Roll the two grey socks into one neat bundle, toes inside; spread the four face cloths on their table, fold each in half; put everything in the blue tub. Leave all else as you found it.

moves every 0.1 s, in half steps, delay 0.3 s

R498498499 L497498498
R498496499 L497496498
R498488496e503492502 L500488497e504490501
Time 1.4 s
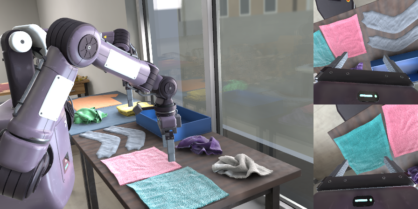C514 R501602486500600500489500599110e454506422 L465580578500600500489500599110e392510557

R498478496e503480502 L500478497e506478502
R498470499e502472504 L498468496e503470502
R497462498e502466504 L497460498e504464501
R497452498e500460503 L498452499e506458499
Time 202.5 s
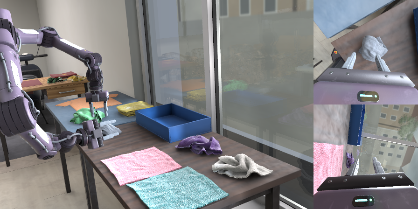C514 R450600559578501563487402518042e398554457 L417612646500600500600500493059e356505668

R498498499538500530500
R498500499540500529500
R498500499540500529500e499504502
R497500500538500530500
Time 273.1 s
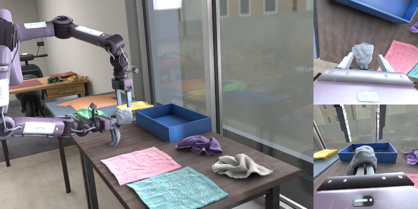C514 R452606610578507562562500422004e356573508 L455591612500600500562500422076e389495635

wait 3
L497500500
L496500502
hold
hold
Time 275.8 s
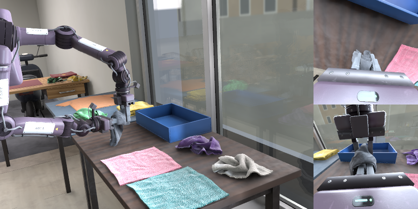C514 R452606609578507562562500422004e356573507 L455610613500600500563500422026e390507631

L495498496500500500490
R499498502 L495498494500502500490
L496498495500502500490
L495498496500500500490
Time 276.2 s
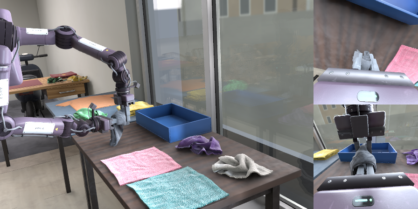C514 R451606609578507562562500422004e356573507 L455610613500600500563500422023e390507631

L495498496500500500490
L496500495497500500492
L496500495497500500490
L495498496500500500493
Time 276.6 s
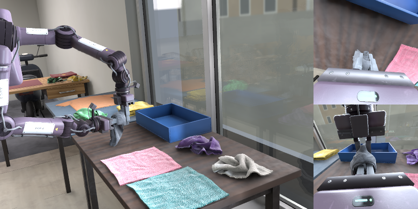C514 R451606609578507562562500422004e356573507 L455610613500600501563500422015e390507631

L495498496500500500493
L495498494500498500493
L495500494500498500493
L496500495499500502493
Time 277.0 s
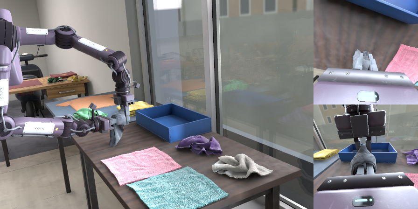C514 R451606609578507562563500422004e356573507 L455610613501600500562500422015e390507631

L495500496499500502494
L495498496500500500494
hold
hold
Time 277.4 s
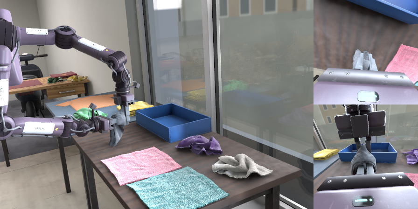C514 R451606609578507562562500422004e356573507 L455610613500600500563500422013e390507631

hold
R502498501500500500510
R502498501500500500506
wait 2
R498498503
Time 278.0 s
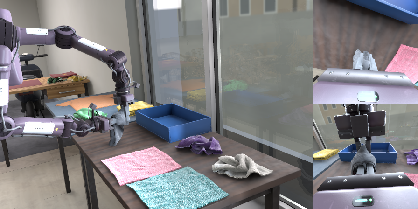C514 R451606609578507563563500422004e356573507 L455610613501600500562500422013e390507631

R496498499
R492498497
R487496493
R481496489
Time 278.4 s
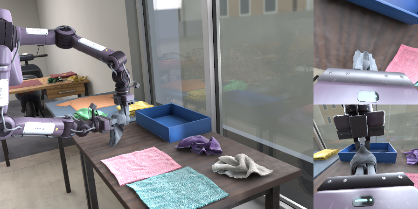C514 R451606609578507562562500422008e356573507 L455610613501600500563500422013e390507631

R472496484e475494490
R467496481e471492489
R476498485
R489500492
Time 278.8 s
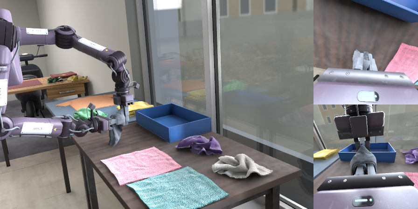C514 R450606608578507562562500422008e355572506 L454610612500600500562500422012e390507631

R495500496
hold
hold
R477496484
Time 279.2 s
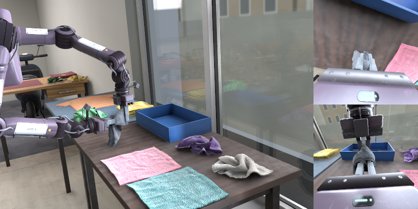C514 R446606605578507562562500422010e350571504 L454610612500600500562500422012e390507631

R458494469e462486477
R453494463e459484475 L497498498
R459494465e462484480
R464496471e469484482
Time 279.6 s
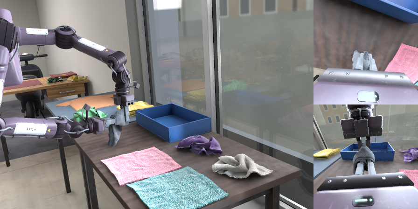C514 R446606605578507562562500422010e349571502 L454610612500600500563500422012e390507631

R469496475e476486482
R473496476e476486485
R475498477500498497503e479486485 L497496500
R475498477e487490481 L497488500
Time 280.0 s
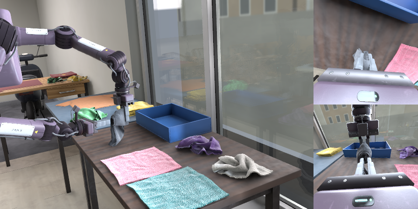C514 R435605596578507562563500422010e340566497 L454610612500600500563500422012e390507631

R476498478498498499500e491490479 L497480500500502500500
R480496480498496499500e489490485 L497466500
R483498483497496498500e487490491 L498450503500502500500
R486498482 L498436506500502500500
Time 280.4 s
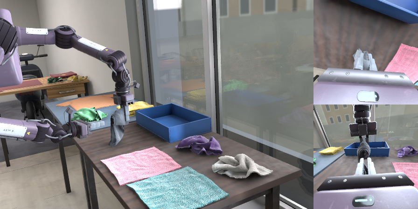C514 R430604591577507563563499423010e335563493 L454609613500600500563500422012e390506631

R488498486498498499500 L498426506
R491498491 L498418506500502500500
L498420506
L496450502499502502500
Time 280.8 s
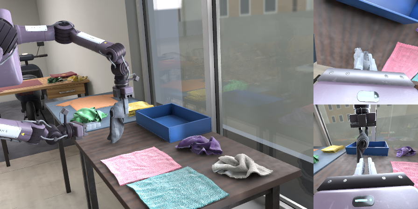C514 R426604587576507565565497424013e332561489 L455599613500600500561500421012e389500634

Le501488496
R500500500
hold
hold
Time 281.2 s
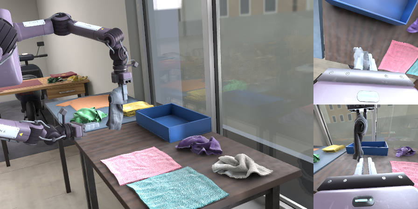C514 R425604586576507565565496424013e331560488 L454584615500600500560500420012e387491637

L497498500
hold
hold
hold
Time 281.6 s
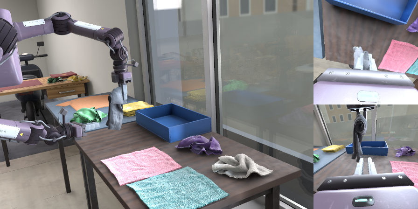C514 R425604586576507565565497424013e331560488 L455584614500600500560500420012e387491636

hold
hold
R494500505500496500500 L491514513500502500500
R492502511498490499500 L486530527500504500500
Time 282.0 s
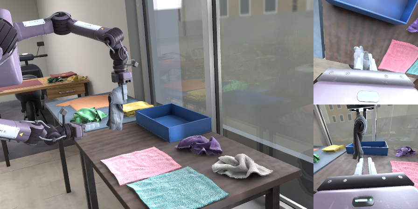C514 R425604586576507565565497424013e331560488 L454584615500600500560500420012e387491636

R492504514497488500500 L482538539500504500500
R492504514497488500500e510506497 L477542545500506500500
R491502513497488500500e506504502 L471546553
R491502513497488500500e508504503 L468550561501504498500
